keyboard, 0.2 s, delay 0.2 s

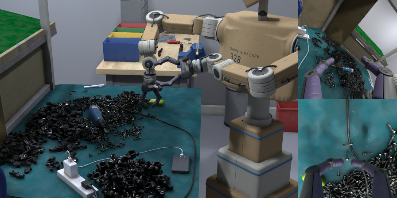R -2 836 2065, 0 100 0, -81 0 -59, 16, tips 0 -17 130, 0 16 131. L 31 564 1779, -98 18 7, -7 -70 71, 70, tips 0 44 146, 0 -43 146. Camera 877, 0 36 93, 100 1 0

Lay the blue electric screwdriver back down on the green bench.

R> a1 f16 w4
